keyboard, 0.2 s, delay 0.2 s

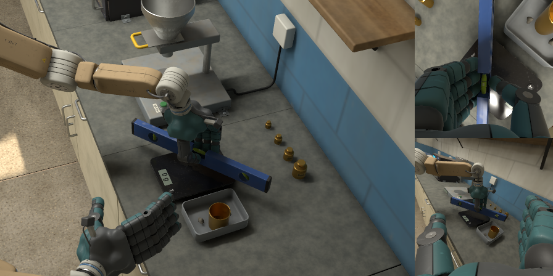R -97 1194 886, 36 10 93, 90 -29 -32, 156, tips 0 -96 181, 43 93 184, 14 93 184, -14 93 184, -43 93 184. L 60 1396 1260, 30 95 2, -42 15 -89, 16, tips 0 23 179, 43 -18 183, 14 -18 183, -14 -18 183, -43 -18 183. Camera 2337, 4 73 68, 100 -6 0

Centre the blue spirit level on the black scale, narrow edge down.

L> f11 w1 x15
